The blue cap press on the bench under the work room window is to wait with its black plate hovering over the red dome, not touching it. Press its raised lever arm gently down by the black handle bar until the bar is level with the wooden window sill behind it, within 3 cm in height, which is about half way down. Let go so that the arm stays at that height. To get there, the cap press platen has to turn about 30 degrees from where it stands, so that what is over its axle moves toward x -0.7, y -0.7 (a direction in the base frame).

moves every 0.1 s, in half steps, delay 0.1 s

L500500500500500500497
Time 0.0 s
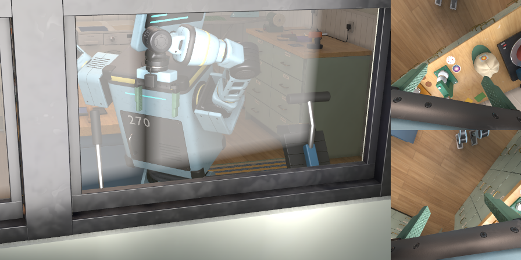C518 R378633791500600499589500454110e355600861 L476640705500600500589500455110e541606741

L511496497498490504500
L528488495498476510497
L553478489498462518500
L573470484497452523497e582524511
L584464481498448524500e586532512
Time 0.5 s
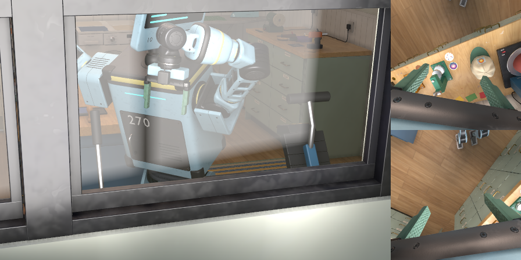C518 R378633791500600499589500454110e355600861 L486636703488599496597511480101e554609743

L587464478498448524497e580540512
L587464478495448524500e572546509
L587466478497446523497e563550509
L588464477497446523500e556542513
L587466475498448524497e548540513
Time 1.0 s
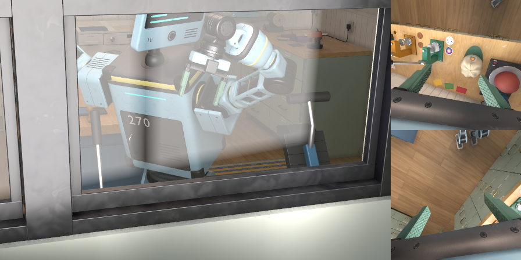C518 R378633791500600499589500454110e355600861 L510626696471594482590533528095e573621746

L587466475498448524500e541536514
L588468474497446523497e536530515
L590464473495446524500e532528514
L590466473495448524497
L590470470497448523500
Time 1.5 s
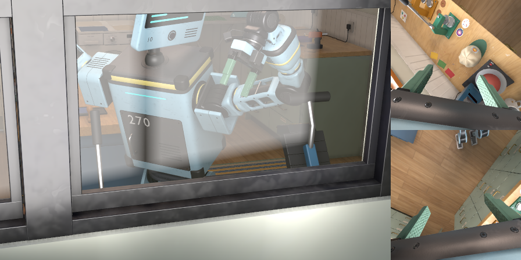C518 R378633791500600499589500454110e355600861 L535616689463585462555552565086e583629750

L590470470497446523497e517512512
L591472469498446524500e511514506
L591474466498448524497e506512500
L589478463495448524500
L583486460497446523500
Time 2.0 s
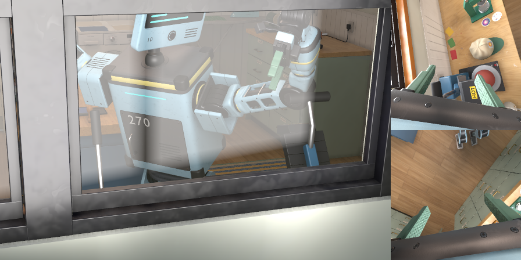C518 R378633791500600499589500454110e355599862 L560609680469576443504561579080e587632752

L569494459497454520500
L551502460497466514500
L531510465497478508500
L512514472
L503512483500498500500
